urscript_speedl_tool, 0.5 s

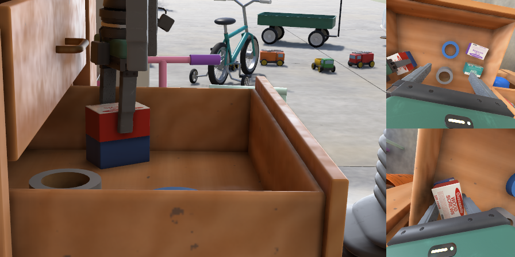R -126 281 1074, -4 100 -2, 52 0 -85, 61. L -62 127 836, 0 100 0, -4 0 -100, 110. Camera 357, 1 26 97, 100 -3 0

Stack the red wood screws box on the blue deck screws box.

speedl(in_tool([-0.001, 0.000, -0.002, 0.00, 0.00, 0.00]), a=5) # right
rq_move(83) # right
speedl(in_tool([0.000, 0.000, 0.000, 0.00, 0.00, 0.00]), a=5) # left
rq_move(0) # left
